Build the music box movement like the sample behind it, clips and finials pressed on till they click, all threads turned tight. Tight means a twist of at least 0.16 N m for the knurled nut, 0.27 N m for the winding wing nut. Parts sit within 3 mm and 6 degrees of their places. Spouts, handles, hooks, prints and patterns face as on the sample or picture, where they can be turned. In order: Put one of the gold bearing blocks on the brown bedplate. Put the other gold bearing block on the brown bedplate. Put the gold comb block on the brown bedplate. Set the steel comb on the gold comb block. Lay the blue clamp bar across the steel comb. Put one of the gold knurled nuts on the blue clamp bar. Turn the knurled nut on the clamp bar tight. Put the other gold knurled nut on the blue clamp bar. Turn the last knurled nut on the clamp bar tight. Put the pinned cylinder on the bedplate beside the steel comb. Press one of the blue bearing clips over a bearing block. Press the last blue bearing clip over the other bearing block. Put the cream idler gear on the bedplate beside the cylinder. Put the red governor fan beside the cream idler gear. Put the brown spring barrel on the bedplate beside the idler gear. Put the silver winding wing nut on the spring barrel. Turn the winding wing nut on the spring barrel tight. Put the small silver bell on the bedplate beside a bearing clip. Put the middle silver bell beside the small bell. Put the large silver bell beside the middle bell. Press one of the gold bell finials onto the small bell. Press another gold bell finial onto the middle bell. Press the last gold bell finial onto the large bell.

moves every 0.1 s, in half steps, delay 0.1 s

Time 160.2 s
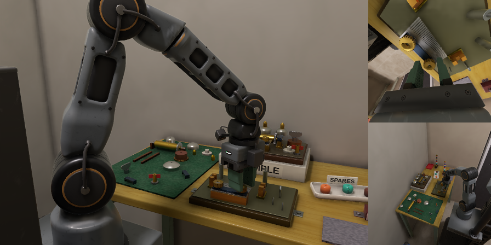C515 R535583417501600500579499561032e468487390

R471458559495494503500
R460478582493490504500
R454492595493490504500
R452498596493490504500
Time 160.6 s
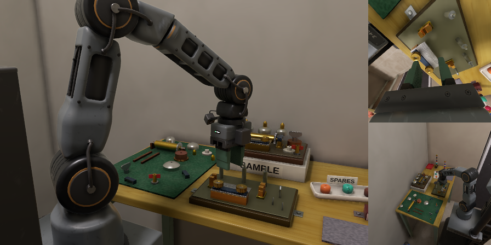C515 R527576433499600496576504565038e466487393

R450502597493490507500
R450502597493490507500
R451502599494490506500
R453502598494490506500
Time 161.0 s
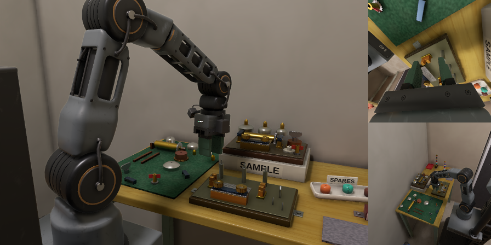C515 R516576453495599490570510571038e468489402

R453502598494490506500
R450502597494490506500
R450502597494488506500
R453502598494488506500
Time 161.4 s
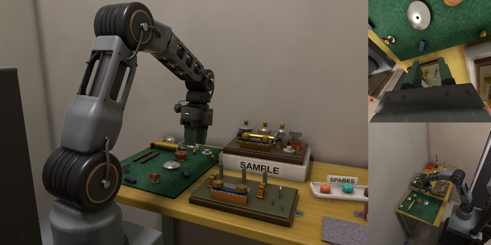C515 R505576474493598484564517575038e470494415

R453502598494490506500
R450500597495490508500
R450500597495490508500
R452502596494490506500
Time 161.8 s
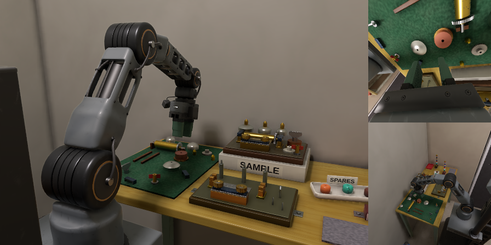C515 R494576495489597479557523579038e470504431

R454504595494490506500
R454510595495490508500
R462528578495490508500
R473544555495492508500
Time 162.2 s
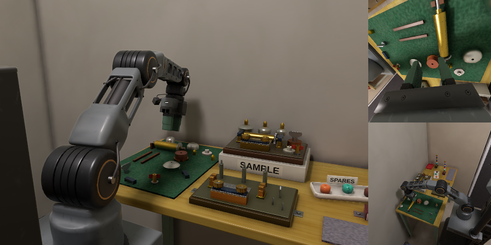C515 R484579515487596474549530582038e469521447

R486542530497494507500
R496530512498496504500
R500514500
hold
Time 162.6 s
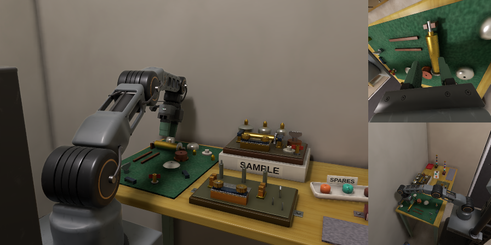C515 R482585519485594471546533583038e469530452

hold
hold
R501508502
R500518500
R500534500500498500500
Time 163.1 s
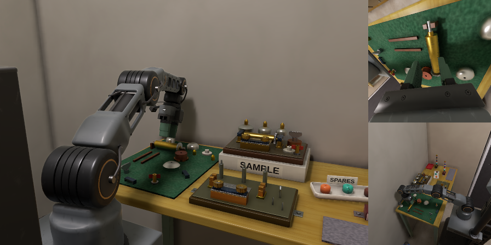C515 R483587519485594471546533583038e469530452

R500542500
R500538500
R500524500
R500510500
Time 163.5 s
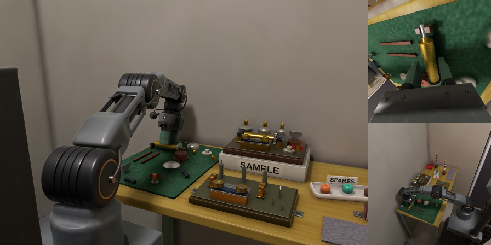C515 R483594519485594471545533583038e469532453

hold
hold
R500500500500500500482
hold
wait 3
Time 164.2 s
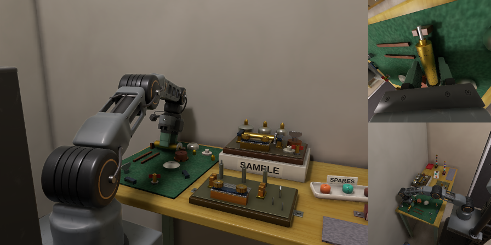C515 R483595519485594471545533583035e469532453

hold
hold
hold
R500494500500500500492
R500484500
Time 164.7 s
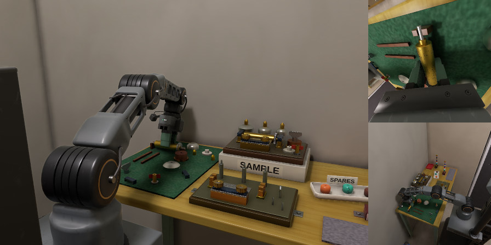C515 R483595519485594471545533583025e469532453

R500462500
R500438500
R507418489
R519414469
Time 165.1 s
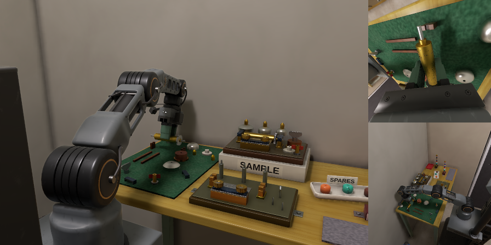C515 R483583518485595471545533583025e469528451

R533430446
R545458425500498500500
R551482411
R553494408500498500500
